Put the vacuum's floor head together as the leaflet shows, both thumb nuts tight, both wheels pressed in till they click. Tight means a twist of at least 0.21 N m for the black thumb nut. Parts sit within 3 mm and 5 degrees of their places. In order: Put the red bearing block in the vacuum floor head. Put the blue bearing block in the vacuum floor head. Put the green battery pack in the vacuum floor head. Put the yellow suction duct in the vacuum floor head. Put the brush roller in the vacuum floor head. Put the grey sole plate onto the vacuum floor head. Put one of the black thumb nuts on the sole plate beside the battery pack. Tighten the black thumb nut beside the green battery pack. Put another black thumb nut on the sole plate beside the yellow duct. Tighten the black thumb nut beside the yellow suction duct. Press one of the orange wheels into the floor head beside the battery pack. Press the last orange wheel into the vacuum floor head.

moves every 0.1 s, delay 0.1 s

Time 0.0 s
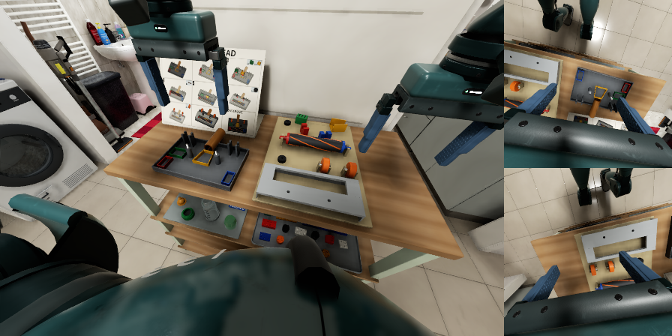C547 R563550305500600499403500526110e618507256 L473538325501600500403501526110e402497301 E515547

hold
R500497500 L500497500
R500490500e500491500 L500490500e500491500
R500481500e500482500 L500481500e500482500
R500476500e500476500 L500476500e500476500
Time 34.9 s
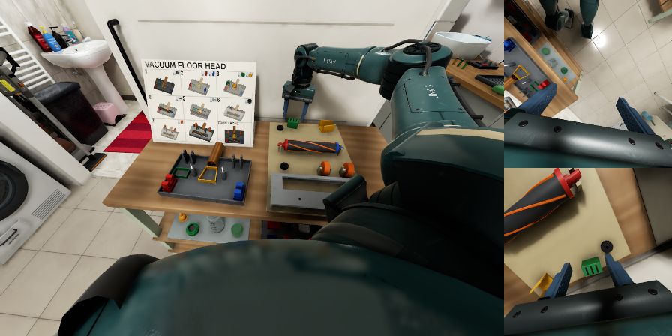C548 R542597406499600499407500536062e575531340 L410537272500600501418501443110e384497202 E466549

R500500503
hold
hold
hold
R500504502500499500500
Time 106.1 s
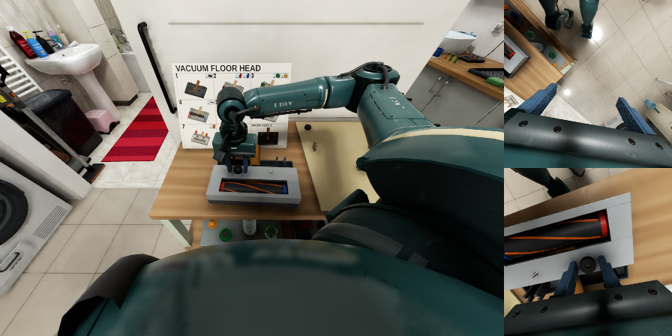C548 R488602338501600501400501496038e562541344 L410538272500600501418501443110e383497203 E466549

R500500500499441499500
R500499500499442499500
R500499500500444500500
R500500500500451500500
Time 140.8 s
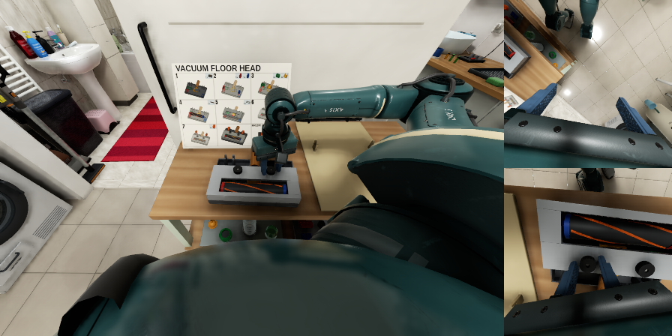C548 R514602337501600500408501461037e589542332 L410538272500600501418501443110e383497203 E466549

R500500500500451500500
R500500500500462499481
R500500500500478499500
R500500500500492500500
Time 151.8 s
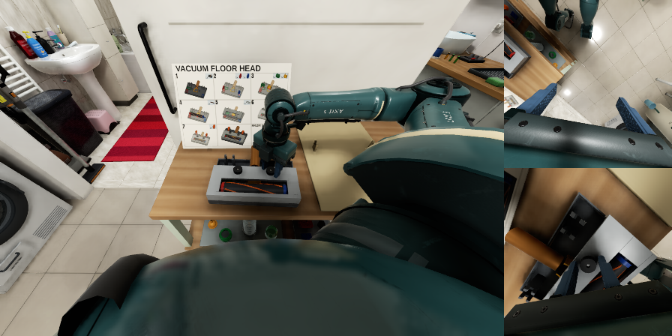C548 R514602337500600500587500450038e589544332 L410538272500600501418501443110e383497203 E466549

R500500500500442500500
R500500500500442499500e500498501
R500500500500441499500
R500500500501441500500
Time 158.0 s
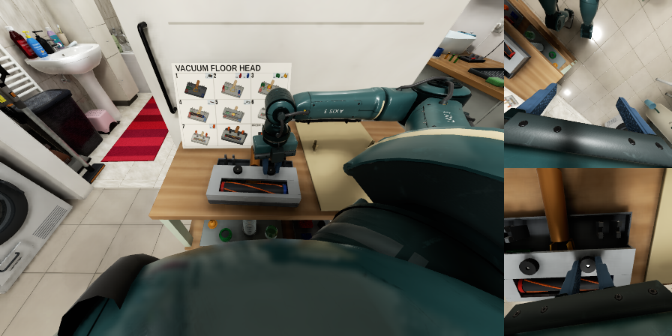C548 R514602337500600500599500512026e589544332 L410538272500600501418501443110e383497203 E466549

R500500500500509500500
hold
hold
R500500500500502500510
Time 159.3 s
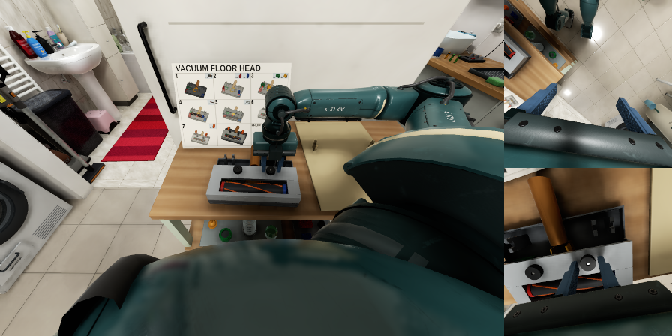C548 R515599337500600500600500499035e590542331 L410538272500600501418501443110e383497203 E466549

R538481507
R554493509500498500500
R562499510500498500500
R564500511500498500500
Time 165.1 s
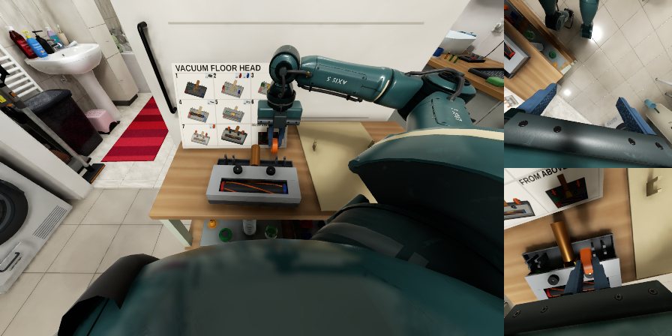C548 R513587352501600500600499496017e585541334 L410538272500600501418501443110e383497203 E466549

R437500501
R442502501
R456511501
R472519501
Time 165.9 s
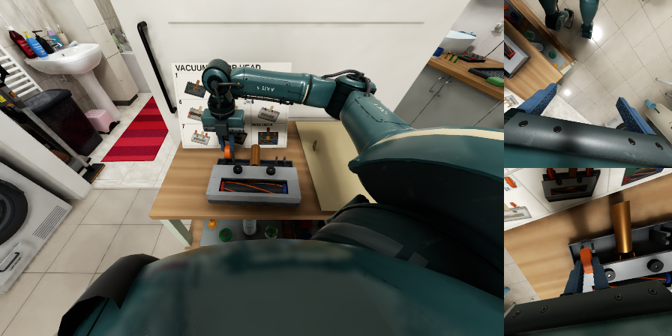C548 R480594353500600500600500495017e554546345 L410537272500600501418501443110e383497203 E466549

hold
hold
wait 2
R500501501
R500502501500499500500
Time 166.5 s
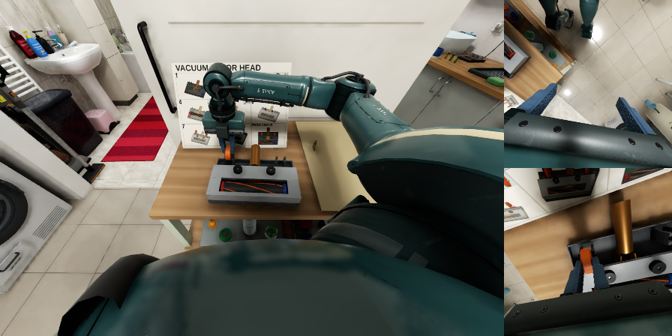C548 R480595353500600500600500494017e554547345 L410537272500600501418501443110e383497203 E466549

R500504500
R500505500
R500506500
R500506500
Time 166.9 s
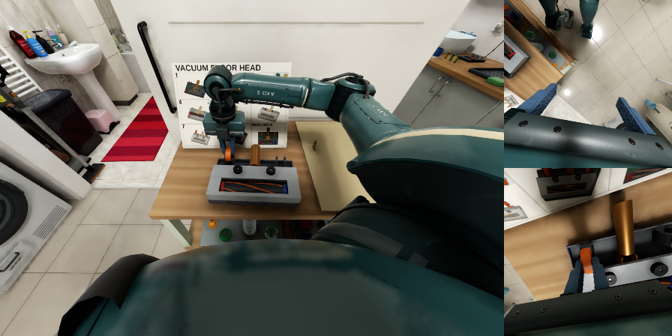C548 R480597353500600500600500495017e554547345 L410537272500600501418501443110e383497203 E466549

R500505500
R500505500
R500506500
R500506500
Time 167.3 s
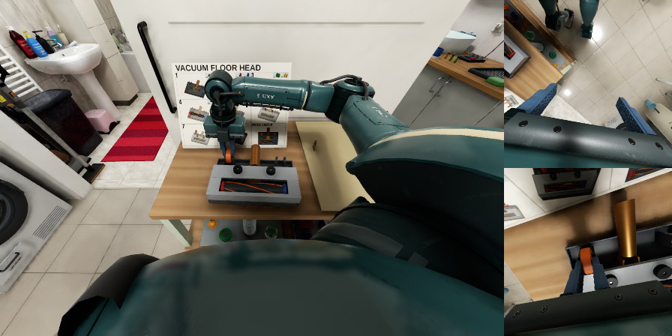C548 R480599353500600499600500495017e554548345 L410537272500600501418501443110e383497203 E466549

R500507501501500500500
R500506501
R500507501
R500509501
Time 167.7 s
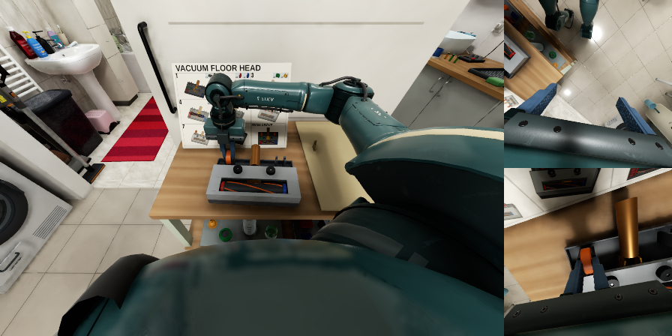C548 R480601353500600500600500495017e554549345 L410537272500600501418501443110e383497203 E466549

R501511501
R501514501
R501516501
R501518501
R500501501
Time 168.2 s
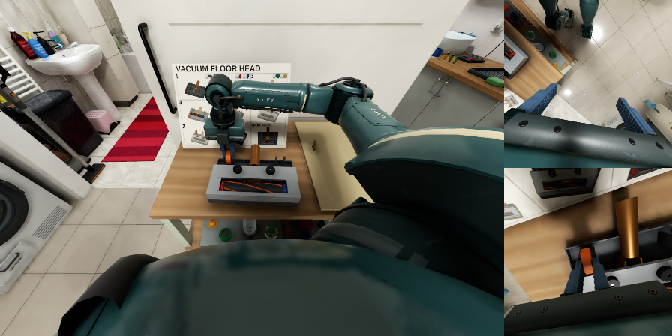C548 R480601353500600501600500495017e554549346 L410537272500600501418501443110e383497203 E466549

hold
hold
hold
hold
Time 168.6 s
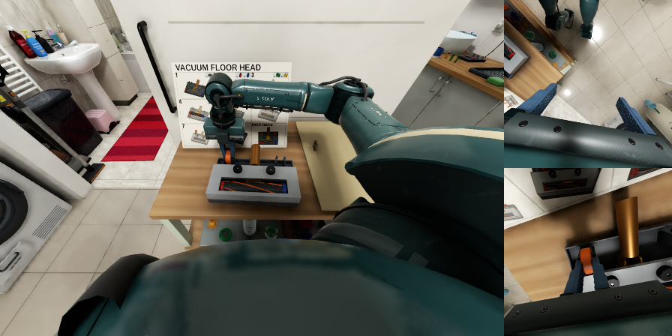C548 R480600353500600500600500495017e554549345 L410537272500600501418501443110e383497203 E466549

hold
R501499500
R501498500
R501497500
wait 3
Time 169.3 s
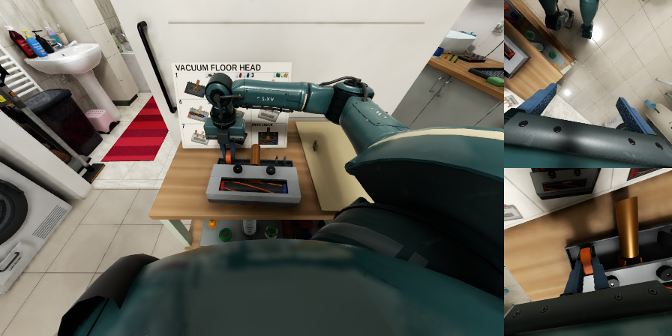C548 R480600353500600500600500495017e554549345 L410537272500600501418501443110e383497203 E466549

hold
R500499500500499500510
R500501500500499500509
hold
hold
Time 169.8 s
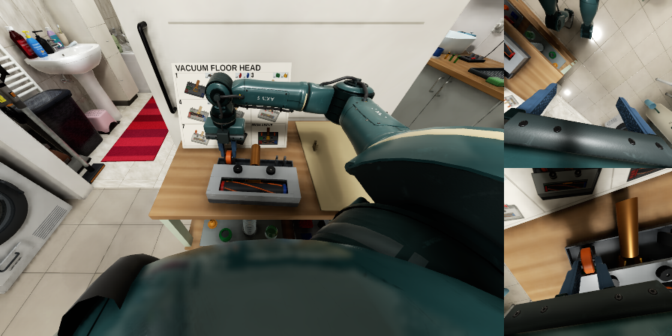C548 R480600353500600501600500496027e554549345 L410537272500600501418501443110e383497203 E466549

hold
hold
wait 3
R500494500
R502488500
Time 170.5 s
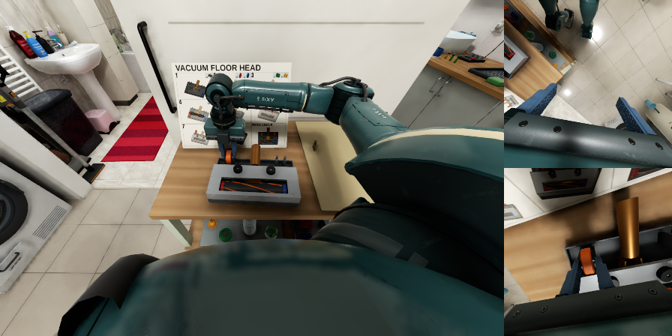C548 R480601353500600500600500496026e554549345 L410537272500600501418501443110e383497203 E466549

R512480499
R524477499
R542484499500499500500
R555494499499498500503
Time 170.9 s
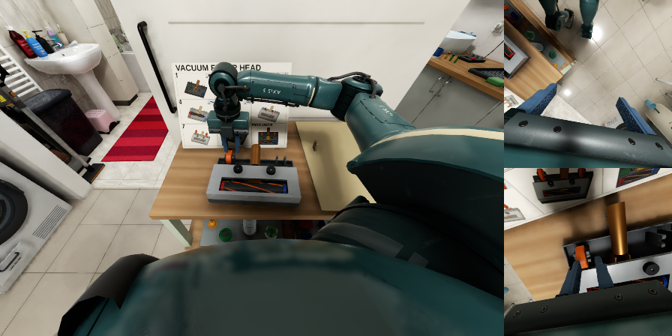C548 R485594353500600500600500496026e559546344 L410537272500600501418501443110e383497203 E466549

R563500498499498500500
R563500498500498499500
R563500498500498499500
R563500499500498499500
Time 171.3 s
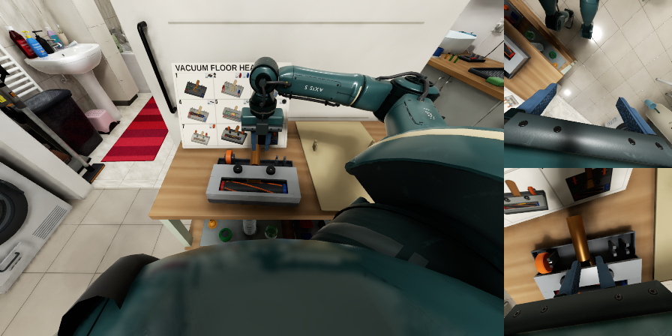C548 R509592352500600500600500498029e582544336 L410537272500600501418501443110e383497203 E466549

R564501498499498500500
R564500498499498500503
R564500498500498499500
R563500498500498499504
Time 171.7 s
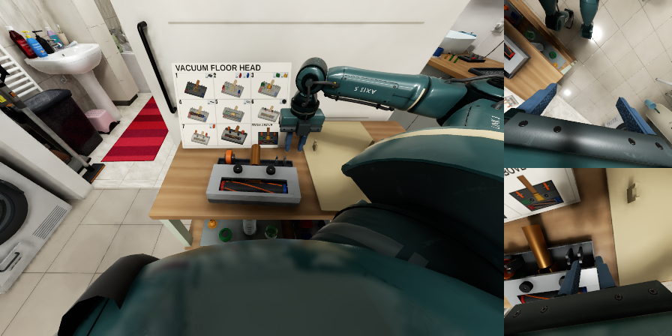C548 R535592352500600500600500501029e603538319 L410537272500600501418501443110e383497203 E466549

R563500499500498499500e529488451
R564500499500498500500
R563501498500498500500
R563502498500498499500
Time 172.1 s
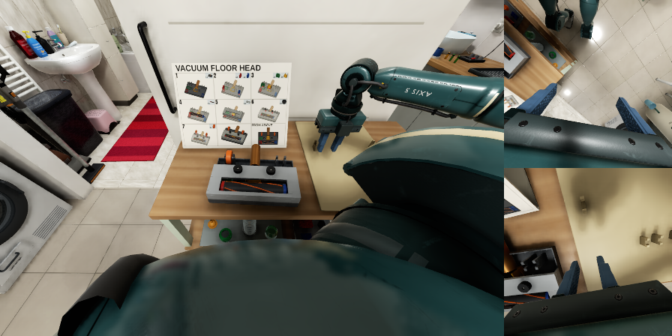C548 R565592351500600500600500505033e617532294 L410538272500600501418501443110e383497203 E466549

R563503498500497499500
R563505498e506496470
R563506498500498500500
R562506498500498500500
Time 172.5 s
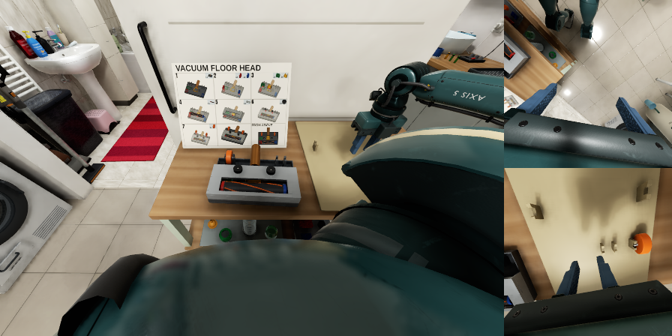C548 R588593350500600500600500507033e619529283 L410538272500600501418501443110e383497203 E466549

R555505498500498499500
R546504499500498499500
R533503499e501504495
R521502499e501505497
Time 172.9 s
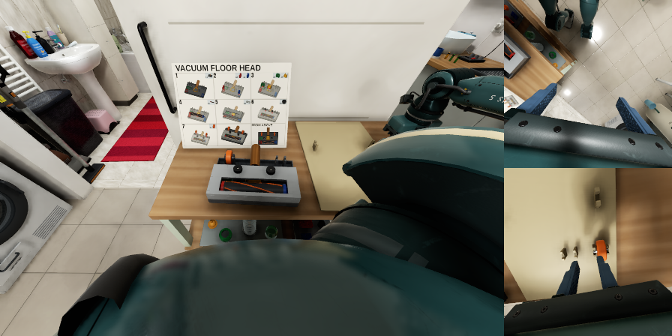C548 R611596350500600500600500510033e620528277 L410538272500600501418501443110e383497203 E466549

R509501500e500501500
hold
hold
hold
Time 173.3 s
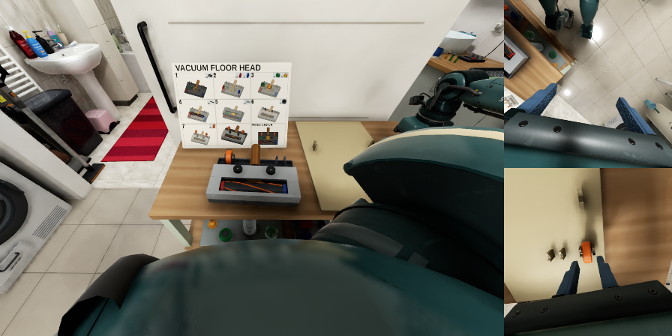C548 R616596349500600500599500510033e620529276 L410537272500600501418501443110e383497203 E466549

hold
R499505501500502500500
R499509502500505500500
R500515502500506500500
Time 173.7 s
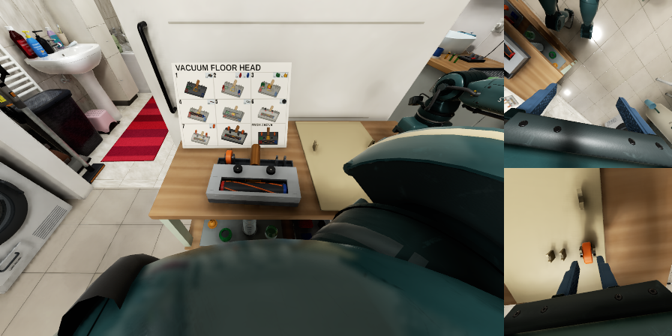C548 R616597350500600500600500508033e620529276 L410537272500600501418501443110e383497203 E466549

R500518502500506500500
R500517501500504500500
R499512500
R499506500
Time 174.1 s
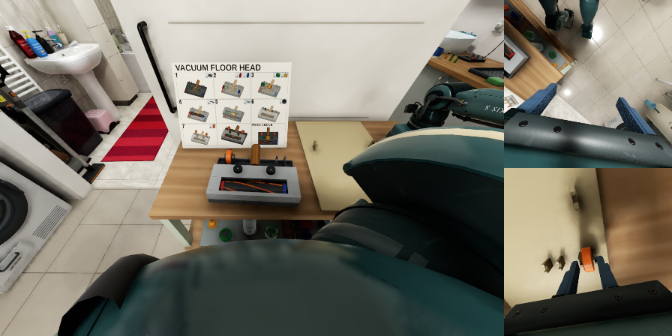C548 R616604350500600499600500501033e620529278 L410537272500600501418501443110e383497203 E466549

hold
R500500500
R500500500500500500476
hold
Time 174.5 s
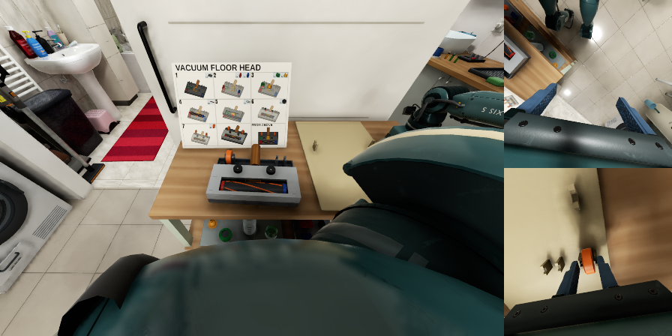C548 R616605350500600500600500501033e620529279 L410537272500600501418501443110e383497203 E466549

R500500500
hold
hold
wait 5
R500494500
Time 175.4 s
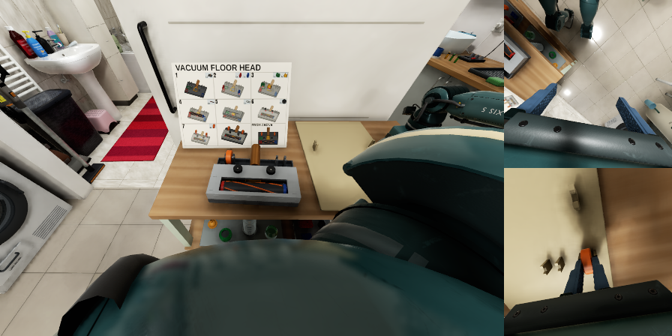C548 R616605350500600499600500501017e620529279 L410537272500600501418501443110e383497203 E466549

R500486500
R500474500e501500493
R500465499
R497460500
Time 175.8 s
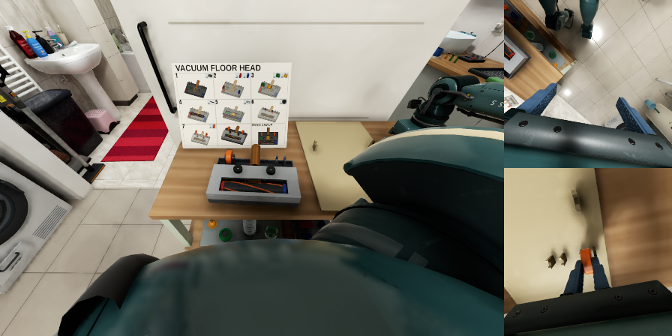C548 R616598350500600500600500502017e620530277 L410538272500600501418501443110e383497203 E466549

R491462499
R472474500500501500500
R453487501
R440496501500501500500e498503516
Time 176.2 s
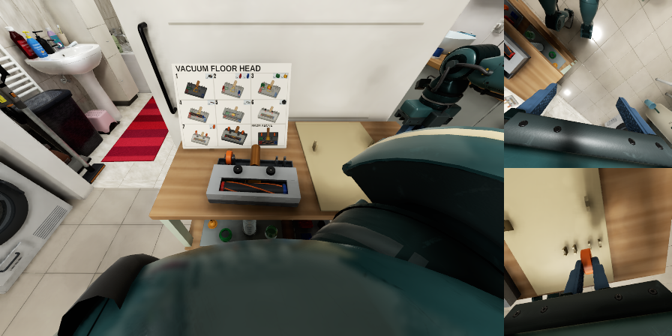C548 R608584350501600500600499501017e620527276 L410538272500600501418501443110e383497203 E466549

R435499501e498506520
R434500501500501501500e496506527
R434500501e494505532
R434501500500502501500e491507537
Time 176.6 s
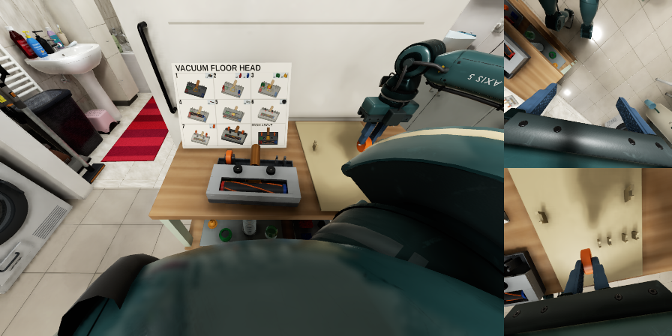C548 R582583351501600500600499499017e619528284 L411537272500600501418501443110e383497203 E466549

R433501500e487510543
R433500501e482512548
R434500501500501501500
R434500500500502501500
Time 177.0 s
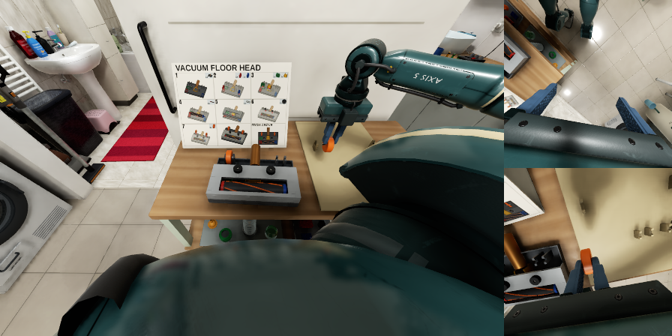C548 R554583351501600500600499498017e614532302 L410537272500600501418501443110e383497203 E466549

R435500500
R443504500500501500500
R454509501e469513534
R472518501500501501500e481507518
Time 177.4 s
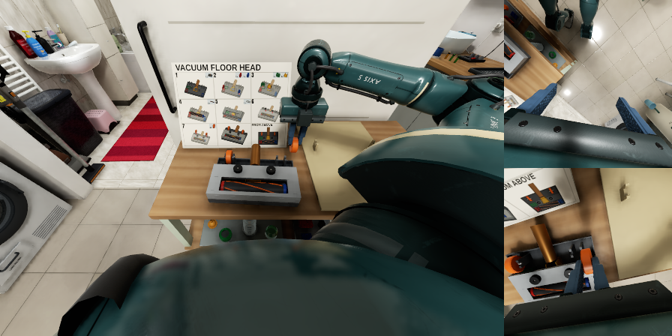C548 R529584350501600500600499496017e600540322 L411537272500600501418501443110e384497203 E466549

R488525500
R498526500
R500519500500500500500
R500510500
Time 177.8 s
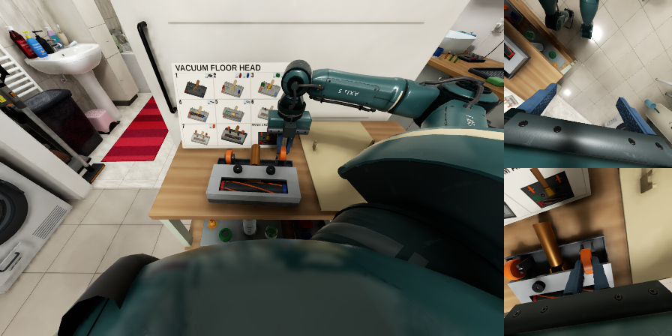C548 R524594350500600500600500495017e595542327 L410537272500600501418501443110e383497203 E466549

hold
hold
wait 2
R500501500
R500502501
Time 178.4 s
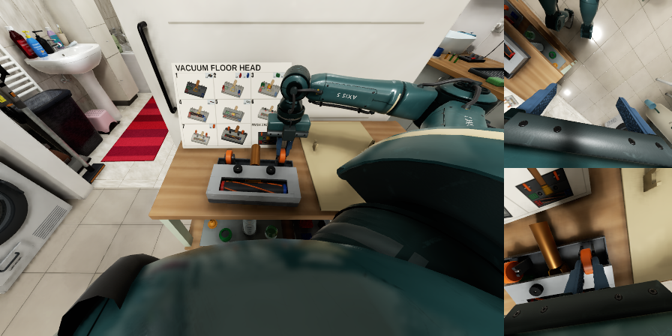C548 R524596350500600500600500495017e595543327 L410537272500600501418501443110e383497203 E466549

R501504502
R500505502
R500506501
R500506500
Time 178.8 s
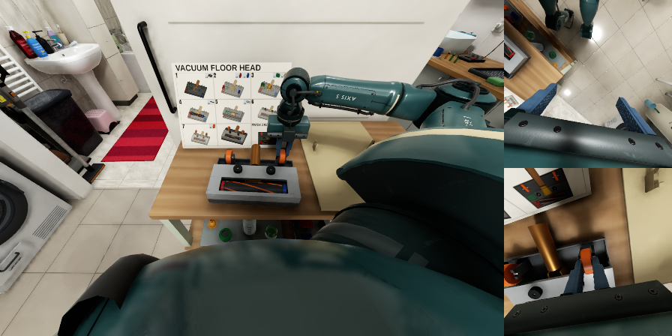C548 R524597351500600500600500495017e595543327 L410537272500600501418501443110e383497203 E466549

R500506500
R500506500
R500506500
R500506500
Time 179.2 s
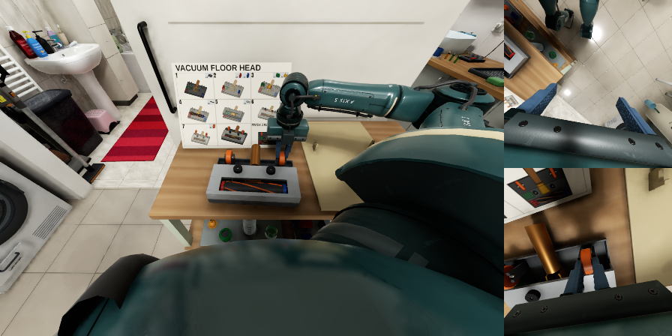C548 R524600351500600500600500495017e595544327 L410537272500600501418501443110e383497203 E466549

R500505500
R500507500
R500509500
R500512500
